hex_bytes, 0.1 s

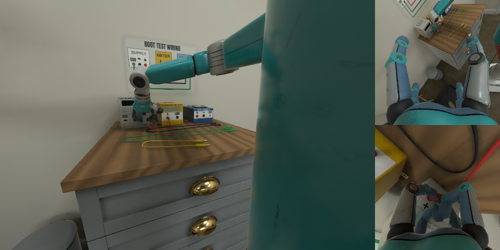R -207 118 587, -19 85 50, -93 1 -36, 6, tips 0 -10 111, 13 0 73, 0 9 112, 1 0 72. L -328 -272 -38, 20 55 81, 97 -23 -8, 126, tips 0 73 123, 73 0 123, 0 -73 123, -73 0 123. Base. Head -58 13. Camera 156, 0 23 97, 100 0 0

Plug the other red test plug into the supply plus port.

80B7FC800800800800FFF800800800800800800800800800800800800800800800800800800000800800800800800800800800800800800800800800800800800
